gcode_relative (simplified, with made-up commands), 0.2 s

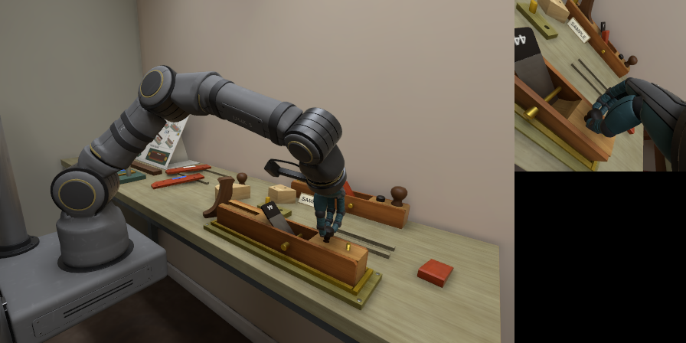R 326 -424 94, 0 0 -100, 100 -1 0, 16, tips 13 25 104, 18 54 105, 4 54 105. Base. Camera -122 -622 335, 74 62 -27, 65 -76 3

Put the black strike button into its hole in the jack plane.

G91 G1 X0.5 Y-0.4 Z-4.9 A0.0 B0.0 C0.0 S1.3
M100 (index) -0.3 -1.2 -0.1
M100 (middle) -0.5 -1.1 0.0
